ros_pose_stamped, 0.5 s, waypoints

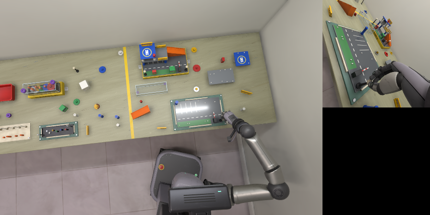R 473 -133 93, 0 0 -100, 75 66 0, 3, tips 13 32 104, 20 47 105, 5 48 105, -8 34 55. Base. Camera 265 185 1319, 16 4 -99, 22 -98 0
pose: {position: {x: 0.4726, y: -0.1332, z: 0.0929}, orientation: {x: -0.411, y: -0.912, z: 0.001, w: 0.000}}
gripper: {position: 0.0027}
thumb: {thumb_x: 0.0129, thumb_y: 0.0320, thumb_z: 0.1040}
index: {index_x: 0.0197, index_y: 0.0468, index_z: 0.1050}
middle: {middle_x: 0.0051, middle_y: 0.0477, middle_z: 0.1048}
ring: {ring_x: -0.0083, ring_y: 0.0337, ring_z: 0.0554}
base: {forward: 0.0000, left: 0.0000, turn_left: 0.000}

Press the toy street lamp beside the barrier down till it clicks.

pose: {position: {x: 0.4714, y: -0.1350, z: 0.0787}, orientation: {x: -0.411, y: -0.912, z: 0.001, w: 0.000}}
gripper: {position: 0.0004}
thumb: {thumb_x: 0.0129, thumb_y: 0.0372, thumb_z: 0.1025}
index: {index_x: 0.0188, index_y: 0.0436, index_z: 0.1041}
middle: {middle_x: 0.0051, middle_y: 0.0450, middle_z: 0.1044}
ring: {ring_x: -0.0085, ring_y: 0.0338, ring_z: 0.0510}
base: {forward: -0.0001, left: -0.0001, turn_left: 0.000}
